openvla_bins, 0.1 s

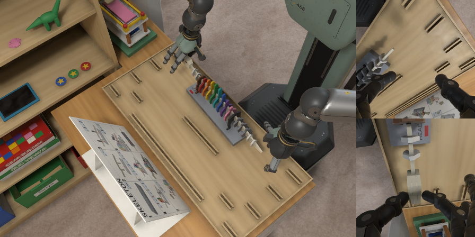R 30 -237 1386, -9 36 93, -82 50 -27, 19, tips 0 -19 145, 23 79 145, 0 17 147, -23 79 144. L 280 115 1121, -12 43 89, -21 87 -45, 60, tips 0 40 145, 23 -102 129, 0 -38 146, -23 -103 129. Base. Camera 1258, -5 -47 -88

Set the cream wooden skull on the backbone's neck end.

122 123 111 130 128 128 81 128 126 128 128 130 126 128 130 128 128 130 127 128 128 128 128 128 128 123 128 128 128 128 128 128 128 128 128 128 128 128 128 128 128
